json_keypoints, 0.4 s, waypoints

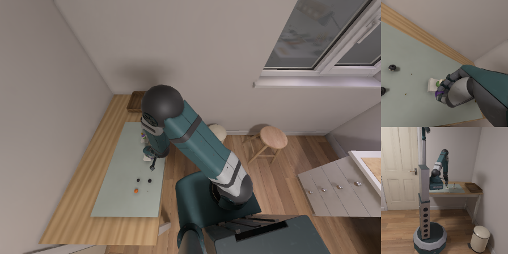R 351 336 119, 0 0 -100, 68 73 0, 3, tips 16 38 124, 24 57 125, 6 57 126. Base. Camera 9 158 892, 55 -11 -83, -20 -98 0
{"arm": {"points": [351.0, 335.5, 239.0, 343.2, 327.2, 119.0, 359.1, 344.3, 119.0], "thumb": [15.7, 38.2, 124.1], "index": [23.7, 56.7, 125.3], "middle": [6.4, 56.6, 125.6]}, "base": [0.0, 0.0, 0.000]}

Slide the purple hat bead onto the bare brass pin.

{"arm": {"points": [392.1, 383.4, 266.6, 385.1, 376.4, 146.6, 398.8, 391.0, 146.6], "thumb": [15.7, 45.1, 122.0], "index": [23.3, 52.3, 123.7], "middle": [6.0, 51.5, 123.1]}}
